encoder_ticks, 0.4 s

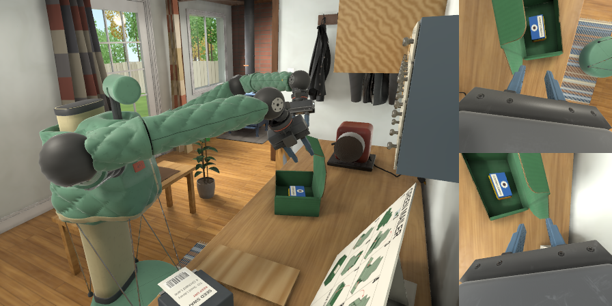R joints 127 51 -111 97 -70 61 -52, 846 -255 246, 46 36 -81, 87 0 49, 41. L joints 118 35 -102 87 -54 75 -58, 829 77 226, 6 -41 -91, -95 26 -18, 40. Torso joints 483. Base. Camera 852 -1141 570, -24 91 -34, 97 24 -4
3492,2628,783,3150,1254,2737,1453,41,3392,2445,885,3036,1428,2899,1392,40,483,0,0,2048

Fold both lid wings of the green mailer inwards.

3401,2513,809,2891,1476,2979,1309,41,3390,2412,851,2962,1445,2890,1566,40,482,0,0,2048
